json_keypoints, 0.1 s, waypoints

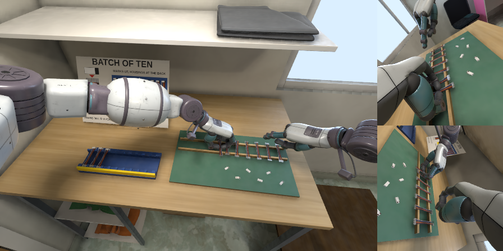R 633 -375 88, 41 -10 -91, 57 80 17, 0, tips 44 96 117, 40 136 149, 7 50 81. L 673 -132 13, 1 -9 -100, -8 99 -9, 0, tips 24 -46 133, 28 -71 135, 9 -55 82. Base. Head 0 46. Camera 203 0 630, 70 0 -72, 0 -100 0
{"right": {"points": [584.2, -362.7, 196.5, 627.6, -383.1, 86.0, 639.1, -367.1, 89.4], "thumb": [43.9, 95.9, 117.2], "index": [40.5, 136.2, 149.4], "middle": [7.4, 49.8, 80.6]}, "left": {"points": [672.6, -121.9, 132.5, 672.5, -122.5, 12.1, 674.1, -142.3, 13.8], "thumb": [24.2, -45.9, 132.7], "index": [27.7, -70.7, 134.6], "middle": [8.9, -54.9, 82.0]}, "base": [0.0, 0.0, 0.000], "head": [-0.001, 0.798]}

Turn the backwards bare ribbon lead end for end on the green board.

{"right": {"points": [585.5, -362.4, 196.4, 628.6, -383.4, 85.9, 640.1, -367.3, 89.2], "thumb": [43.9, 96.0, 117.2], "index": [40.6, 137.0, 149.2], "middle": [7.4, 49.8, 80.5]}, "left": {"points": [672.8, -120.6, 148.5, 673.2, -120.7, 28.1, 677.4, -140.2, 29.8], "thumb": [24.7, -48.1, 131.7], "index": [27.9, -68.8, 133.5], "middle": [8.9, -55.1, 81.7]}, "head": [0.003, 0.800]}
